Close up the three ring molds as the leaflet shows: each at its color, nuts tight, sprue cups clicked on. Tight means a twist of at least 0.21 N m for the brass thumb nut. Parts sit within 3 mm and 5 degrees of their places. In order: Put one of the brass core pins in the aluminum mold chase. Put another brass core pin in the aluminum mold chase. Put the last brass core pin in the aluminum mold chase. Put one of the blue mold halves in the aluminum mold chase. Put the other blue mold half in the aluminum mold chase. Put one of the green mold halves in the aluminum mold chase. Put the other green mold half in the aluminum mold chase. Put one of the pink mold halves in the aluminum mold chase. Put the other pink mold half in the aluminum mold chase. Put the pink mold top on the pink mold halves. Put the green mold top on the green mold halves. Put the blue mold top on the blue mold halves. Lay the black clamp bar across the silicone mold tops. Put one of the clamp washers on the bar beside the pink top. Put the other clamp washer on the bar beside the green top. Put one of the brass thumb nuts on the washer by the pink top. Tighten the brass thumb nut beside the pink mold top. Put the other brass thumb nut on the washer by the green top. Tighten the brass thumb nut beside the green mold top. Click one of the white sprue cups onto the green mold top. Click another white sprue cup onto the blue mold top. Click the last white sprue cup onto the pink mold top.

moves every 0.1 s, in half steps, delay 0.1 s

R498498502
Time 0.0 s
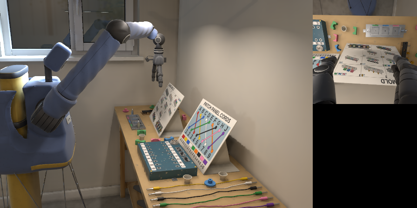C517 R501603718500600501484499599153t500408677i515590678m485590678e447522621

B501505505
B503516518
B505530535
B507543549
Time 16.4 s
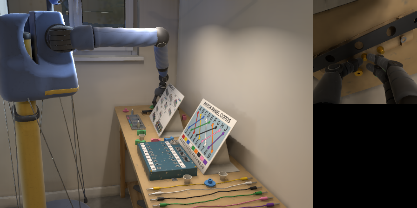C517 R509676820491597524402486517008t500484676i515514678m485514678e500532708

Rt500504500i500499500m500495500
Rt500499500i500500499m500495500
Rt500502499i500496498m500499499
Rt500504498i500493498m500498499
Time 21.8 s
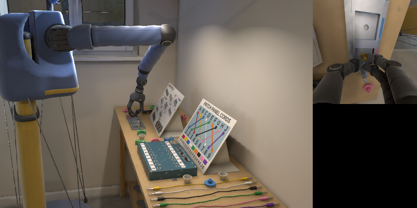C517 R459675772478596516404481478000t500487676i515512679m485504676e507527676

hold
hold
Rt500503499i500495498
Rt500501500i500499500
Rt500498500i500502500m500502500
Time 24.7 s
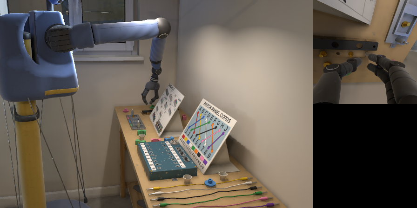C517 R488662809479596516407485468016t500480676i515519678m485518678e501519702

R529522531502498498500e489526536
R519520519e493526524
R508518510e496526514
R502514504
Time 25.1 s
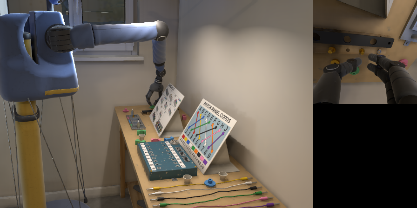C517 R495667816479596516407485466016t500480676i515519678m485518678e499523709

R500510502
hold
hold
R496498500
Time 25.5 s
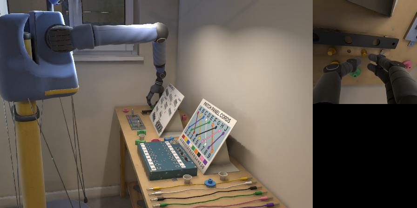C517 R496669817479596516407486466016t500480676i515519678m485518678e499526710

hold
hold
R498504500
R498514500
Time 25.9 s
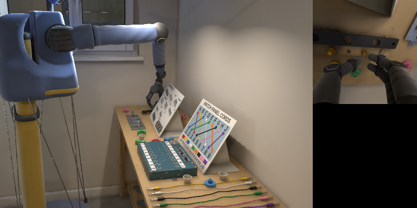C517 R496670816479596517407486466016t500480676i515519678m485518678e499526710

R496520502
R496522502
R496518500
R496514500
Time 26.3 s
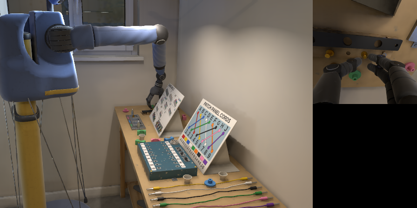C517 R496674817479596516407486466016t500480676i515519678m485518678e498529711

hold
hold
Rt500504500i500497500m500497500
Ri500496500m500496500
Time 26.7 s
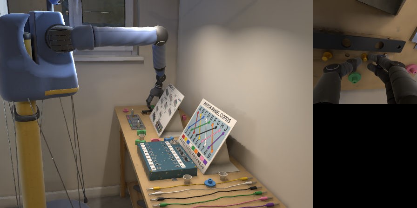C517 R496676816479596517407486466016t500480676i515519678m485518678e498530711

Rt500504500i500496500
Rt500504500i500496500m500496500
Rt500504500i500496500m500496500
Rt500504500i500496500
